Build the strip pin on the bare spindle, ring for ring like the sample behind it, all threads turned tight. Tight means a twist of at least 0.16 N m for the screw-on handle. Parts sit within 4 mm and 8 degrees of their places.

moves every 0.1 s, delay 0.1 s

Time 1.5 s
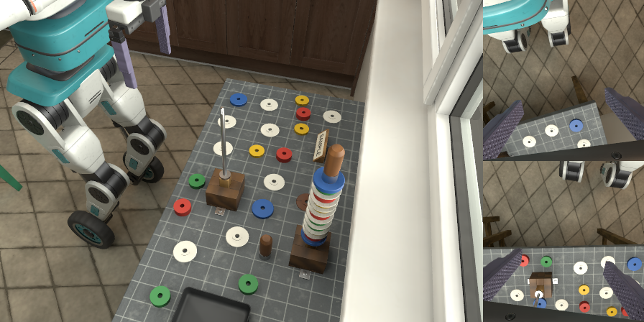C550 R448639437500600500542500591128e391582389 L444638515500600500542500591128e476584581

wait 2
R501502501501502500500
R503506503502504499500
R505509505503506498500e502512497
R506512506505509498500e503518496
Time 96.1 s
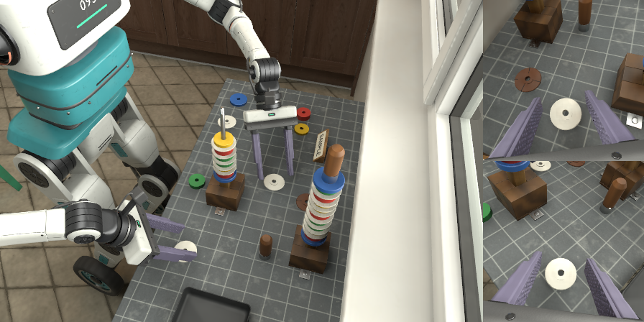C550 R469704363558577527543500410068e358635330 L522704410511577437402500482067e487649523

L500518500
L500514500
L500508500
hold
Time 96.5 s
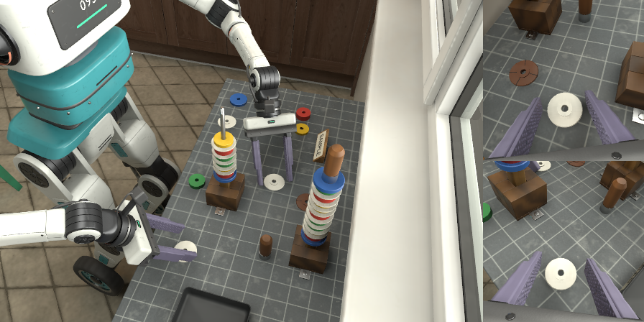C550 R469704363558577527543500410068e358635330 L522711410511577437402500482067e486652522

hold
hold
L500500501500500500460
L500500501499500500460
L500500500499500500460
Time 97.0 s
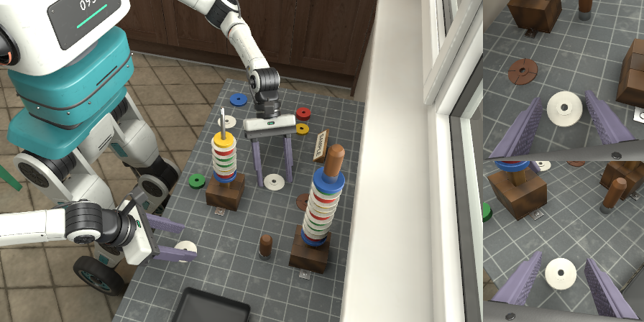C550 R469704363558577527543500410068e358635330 L522712411511577437402500482067e486652522

hold
L500500500501500500490
L500500500501500500490
L499493500500500500490
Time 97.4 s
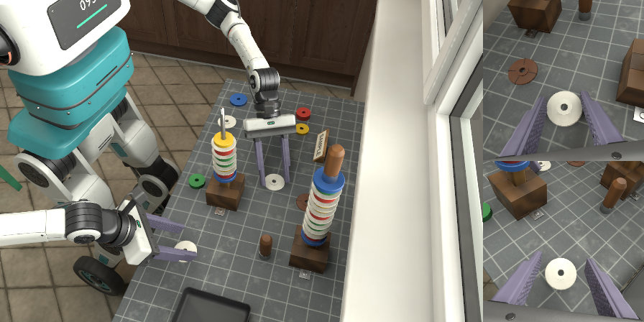C550 R469704363558577527543500410068e358635330 L522712411511577437402500482053e486652522

L499482500
L497470500
L494459500
L492453500500499500500
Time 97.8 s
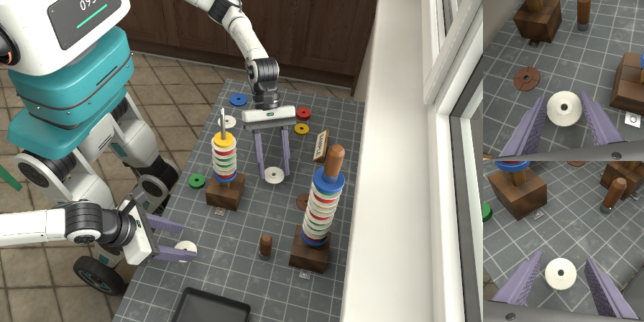C550 R469704363558577527543500410068e358635330 L521702411511577437402500482053e487650523

L490452500
L489452499
L489452500
L488453500500500500500
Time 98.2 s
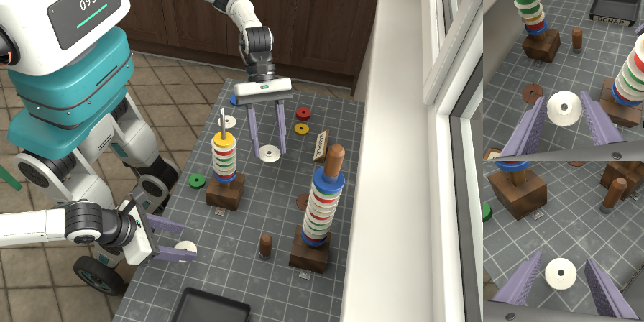C550 R469704363558577527543500410068e358635330 L517680411512577437402500481053e491643525

L489452500
L489452499
L489452498
L488453498500499500500
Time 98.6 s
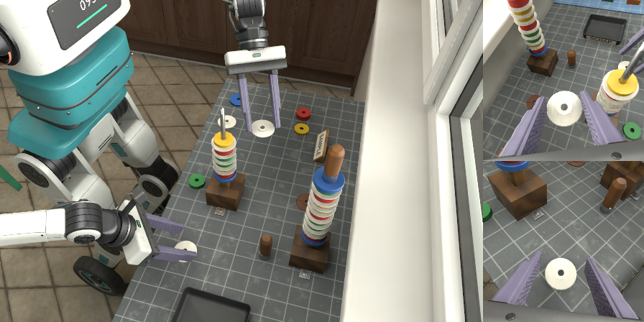C550 R469704363558577527543500410068e358635330 L511659411513576437402500481053e495635524

L487453497
L483456494
L478460491500499501500
L473470487
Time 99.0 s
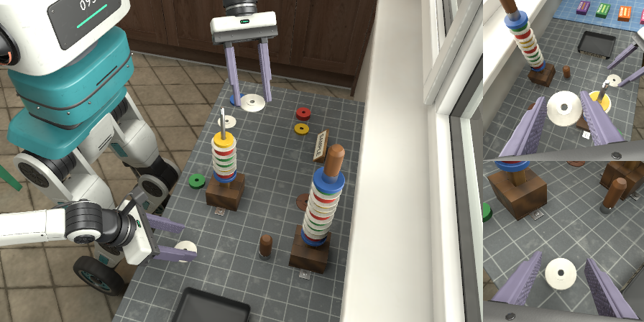C550 R469704363558577527543500410068e358635330 L505638409514576437402500479053e499625518

L468483483500499500500
L471494483
L479500487500499500500
L488503493
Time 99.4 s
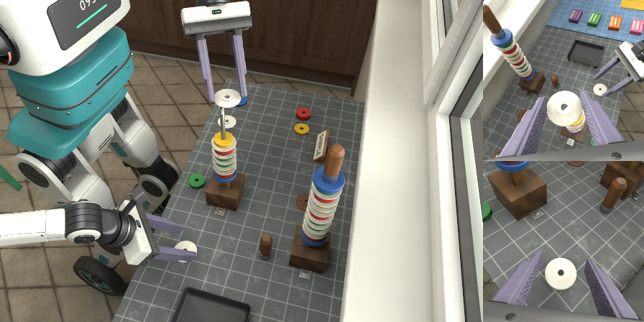C550 R469704362558577527543500410068e358635330 L492632402515577437403500477053e500619507

L495502497
hold
hold
hold
L501502499
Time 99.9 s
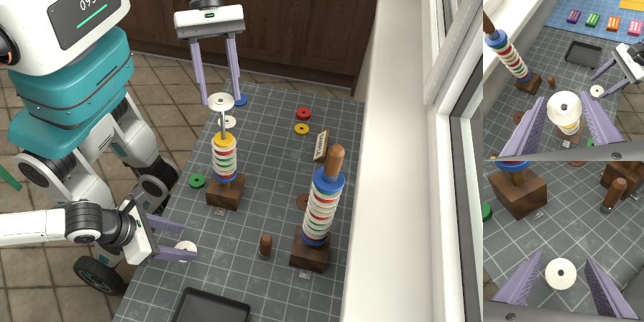C550 R469704363558577527543500410068e358635330 L490632401515577438403500477053e500619505

L502503497
L502505497
L501509499500501500500
L500516500500506500500
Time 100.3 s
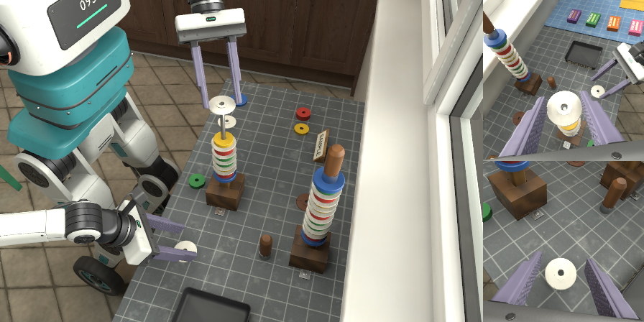C550 R469704363558577527543500410068e358635330 L490634400515577438403500477053e500620504

L499524500499512500500
L499535500500514500500
L499543500500515500500
L499537500500514500500
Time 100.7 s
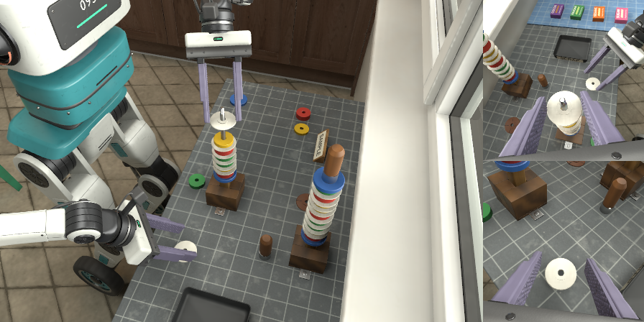C550 R469704363558577527543500410068e358635330 L490647400503577436400500495053e498627509

L499526501500512500500
L499513500500507500500
L500504500500502500500
hold
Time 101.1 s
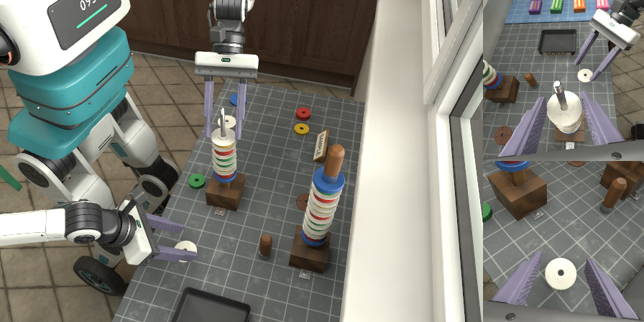C550 R469704363558577527543500410068e358635330 L490657400494576436400500509053e496633513

hold
L500500500500500500515
hold
hold
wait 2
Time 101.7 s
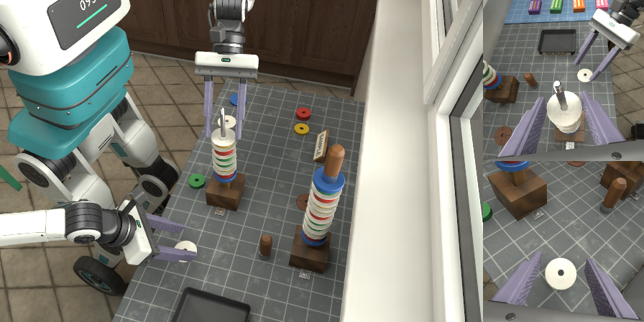C550 R469704363558577527543500410068e358635330 L490657400494576436400500510065e496633513

hold
L501500502
L503500513
L505501527500499500500
L512507537500498500500
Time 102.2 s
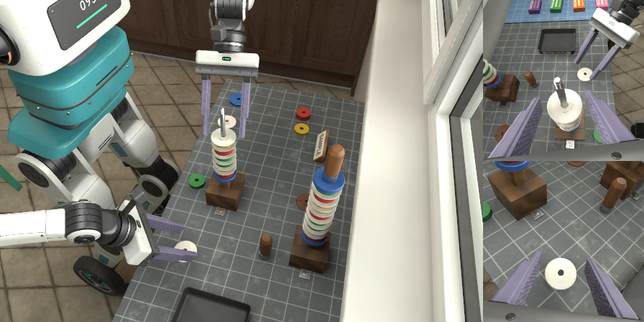C550 R469704362558577527543500410068e358635330 L490657402494577436400500510068e496633515

L520515541500496500500
L526523540500495500500
L530526536500494500500
L532529532500494500500
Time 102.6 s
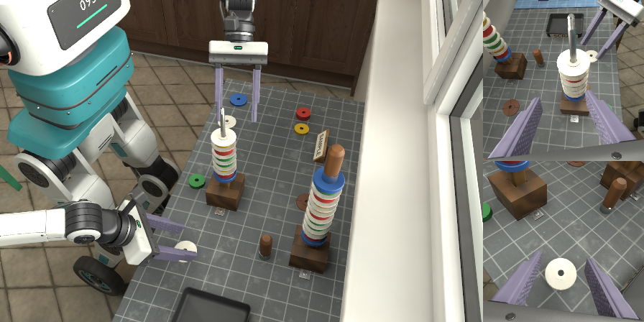C550 R469704363558577527543500410068e358635330 L499663419498576435400500504068e492635534

L534530530500494500500
L535530530501493500500
L535531529501493500500
L534531528500493500500e490499516
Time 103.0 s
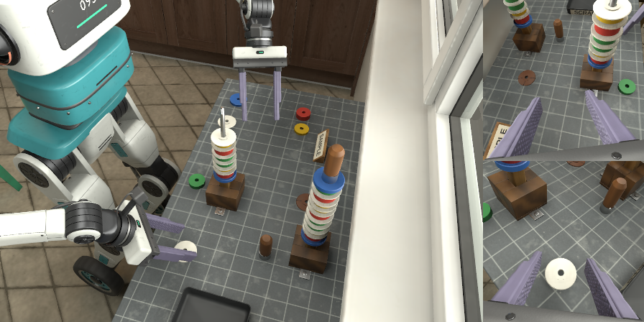C550 R469704363558577527543500410068e358635330 L514676433504576436400500494068e485637546

L534531529500493500500
L534531530500493500500
L534530529500493499500
L533529529500494499500
